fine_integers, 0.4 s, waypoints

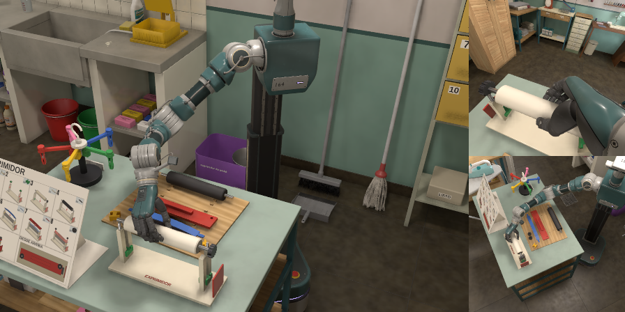R 595 -508 174, 28 39 -88, 81 -58 0, 38, tips 15 21 124, 20 73 125, 3 74 125, -13 74 122, -28 74 109. Base. Camera 1717 -585 1171, -81 20 -55, 23 97 2
59491,-50850,17450,-25321,-13008,-6454,3783,1505,2087,12430,2029,7295,12524,335,7447,12524,-1299,7404,12185,-2794,7351,10944,0,0,0

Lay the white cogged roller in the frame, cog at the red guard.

59469,-50922,13123,-25318,-13155,-6412,2331,1657,5901,11022,2010,5154,11928,406,6325,12207,-1237,6815,12078,-2770,7230,10933,7,6,2
